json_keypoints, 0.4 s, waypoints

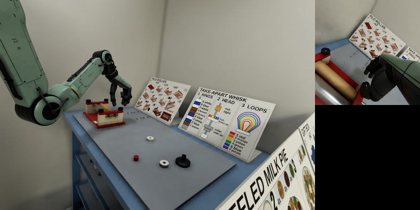R 574 220 135, 0 1 -100, 100 5 0, 42, tips 20 26 149, 31 87 150, 8 86 150, -13 48 79. Base. Camera 123 -541 370, 68 69 -25, 73 -68 13
{"arm": {"points": [573.9, 219.0, 255.5, 542.8, 217.9, 135.5, 604.4, 221.3, 135.4], "thumb": [19.6, 25.8, 148.6], "index": [30.9, 87.0, 150.1], "middle": [8.0, 86.3, 150.2], "ring": [-13.3, 48.4, 79.2]}, "base": [0.0, 0.0, 0.000]}

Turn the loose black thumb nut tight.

{"arm": {"points": [573.9, 204.1, 234.2, 542.4, 202.3, 114.4, 604.3, 205.5, 114.1], "thumb": [19.5, 25.9, 148.6], "index": [30.9, 87.6, 149.6], "middle": [8.5, 86.2, 149.9], "ring": [-13.3, 48.8, 79.1]}}
